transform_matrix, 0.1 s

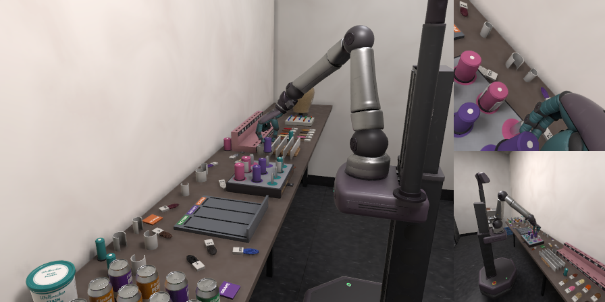R 462 -237 164, -1 0 -100, 97 25 -1, 25, tips 15 26 124, 24 66 125, 6 65 126, -10 43 56, -22 42 51. Base. Camera 104 1250 642, 33 -89 -33, -94 -34 -3
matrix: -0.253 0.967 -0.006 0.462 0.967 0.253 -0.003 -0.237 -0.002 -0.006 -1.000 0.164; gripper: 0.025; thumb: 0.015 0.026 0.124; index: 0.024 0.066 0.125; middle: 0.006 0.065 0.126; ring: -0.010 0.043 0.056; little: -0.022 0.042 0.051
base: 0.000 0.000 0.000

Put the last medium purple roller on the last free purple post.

matrix: -0.253 0.967 -0.002 0.463 0.967 0.253 -0.010 -0.236 -0.009 -0.004 -1.000 0.142; gripper: 0.010; thumb: 0.016 0.040 0.121; index: 0.023 0.061 0.124; middle: 0.006 0.057 0.123; little: -0.021 0.042 0.051
